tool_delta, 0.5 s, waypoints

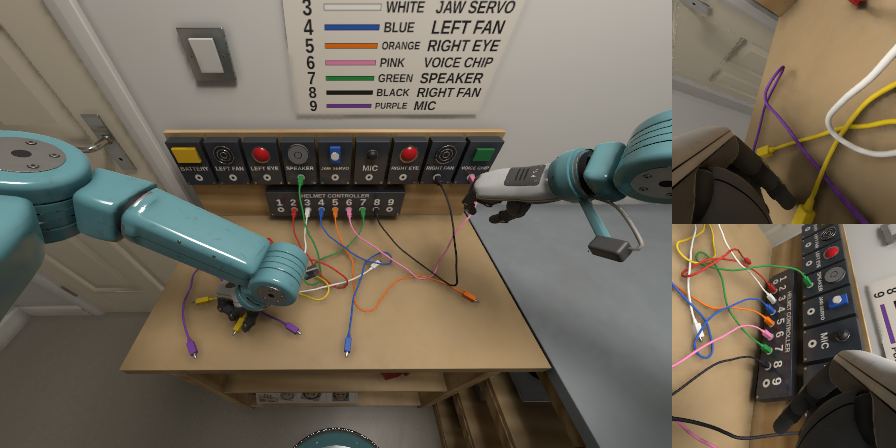R 272 297 313, 24 91 34, -82 0 57, 11, tips 16 28 124, 15 66 125, 6 43 74. L -194 473 189, -18 94 -29, 85 0 -53, 11, tips 15 -28 125, 15 -66 126, 6 -42 73. Base. Head 0 46. Camera 493, 0 72 70, 100 0 0

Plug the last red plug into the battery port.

R501500500500500500499t500500500i500500500m500500499 L486500462500500500499t500500500i500500499m500499501 B500500500 E501500
